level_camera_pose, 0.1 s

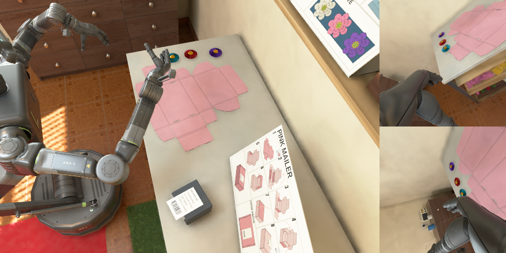R -129 776 848, -32 -33 89, 56 69 46, 96, tips 15 -12 123, 21 106 124, 4 106 125, -13 107 122, -28 104 102. L -461 938 1043, 0 100 0, -94 0 -35, 96, tips 15 12 123, 21 -106 124, 4 -106 125, -13 -107 122, -28 -104 102. Base. Camera 1878, 1 85 53, 100 -1 0
R468694462468467589556569546096t500500500i500500500m500500500r500500500l500500500 L385735511500600500406500465096t500500500i500500500m500500500r500500500l500500500 B500500500

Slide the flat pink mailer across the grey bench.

R479685456500436576528573562096 L385734511
